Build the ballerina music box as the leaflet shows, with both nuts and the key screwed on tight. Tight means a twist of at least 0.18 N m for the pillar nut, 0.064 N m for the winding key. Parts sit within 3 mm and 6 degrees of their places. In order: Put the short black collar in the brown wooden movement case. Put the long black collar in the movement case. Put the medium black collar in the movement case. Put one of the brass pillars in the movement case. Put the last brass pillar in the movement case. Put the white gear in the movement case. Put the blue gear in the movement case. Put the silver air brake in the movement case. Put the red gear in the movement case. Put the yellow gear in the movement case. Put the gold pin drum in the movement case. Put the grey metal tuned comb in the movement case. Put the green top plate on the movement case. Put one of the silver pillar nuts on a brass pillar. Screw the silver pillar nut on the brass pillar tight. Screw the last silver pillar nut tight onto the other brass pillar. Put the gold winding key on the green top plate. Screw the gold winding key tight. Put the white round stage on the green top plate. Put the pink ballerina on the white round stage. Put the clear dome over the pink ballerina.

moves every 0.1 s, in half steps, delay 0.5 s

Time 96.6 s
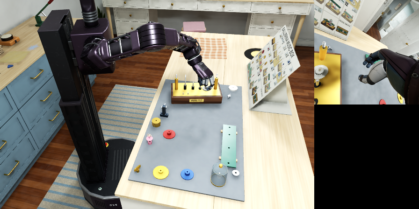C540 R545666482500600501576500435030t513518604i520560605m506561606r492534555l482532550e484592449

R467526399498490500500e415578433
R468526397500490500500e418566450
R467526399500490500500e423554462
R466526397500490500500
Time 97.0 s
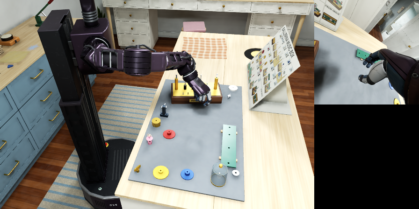C540 R538671460500600501581500441030t513518604i520560605m506561606r492534555l482532550e470605427

R465526399498490500500
R467526399498490500500
R467526401500490500500
R467526401500490500500
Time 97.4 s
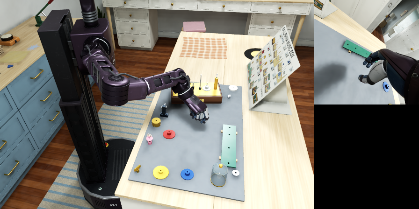C540 R532677438500600501585500447030t513518604i520560605m506561606r492534555l482532550e451620416

R469524405500492500500
R472522414500492500500
R477516434498492498500
R483510459
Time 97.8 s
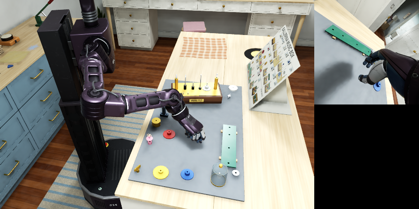C540 R526682416500600500589500454030t513518604i520560605m506561606r492534555l482532550e436626412

R487506481500498500500
hold
hold
hold
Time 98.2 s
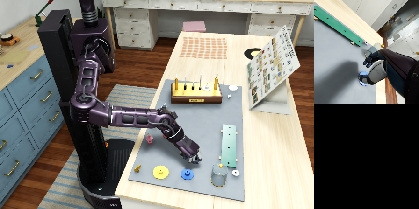C540 R520687397499600501591501459030t513518604i520560605m506561606r492534555l482532550e431628412

hold
hold
hold
R495516508
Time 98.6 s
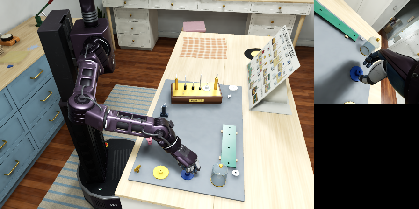C540 R519688392500600501592500461030t513518604i520560605m506561606r492534555l482532550e430628412

R495530510
R495534508
R495530508
R493518508
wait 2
